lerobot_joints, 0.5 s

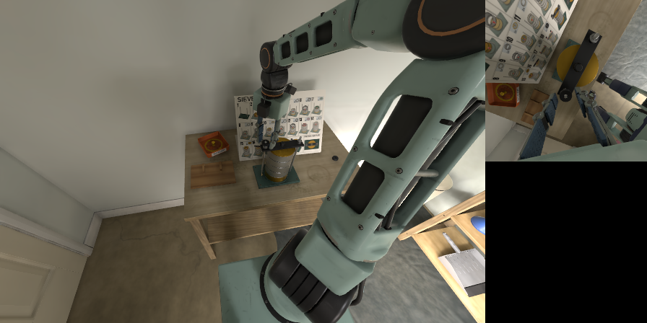R joints 54 24 59 109 -23 61 -117, 462 -47 234, 0 0 -100, -75 -66 0, 43. Torso joints 340. Base. Head -10 50. Camera -4 122 692, 63 -11 -77, -17 -98 0
{"j1.pos": 54.0, "j2.pos": 23.8, "j3.pos": 59.0, "j4.pos": 108.5, "j5.pos": -23.5, "j6.pos": 61.0, "j7.pos": -117.0, "grip.pos": 31, "t1.pos": 339.7, "forward.pos": 0.0, "left.pos": 0.0, "turn_left.pos": 0.0, "pan.pos": -10.0, "tilt.pos": 50.0}

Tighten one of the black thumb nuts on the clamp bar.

{"j1.pos": 58.9, "j2.pos": 27.5, "j3.pos": 66.6, "j4.pos": 108.7, "j5.pos": -28.8, "j6.pos": 62.8, "j7.pos": -147.0, "grip.pos": 12, "t1.pos": 339.7, "forward.pos": -0.1, "left.pos": 0.0, "turn_left.pos": 0.0, "pan.pos": -10.0, "tilt.pos": 50.0}
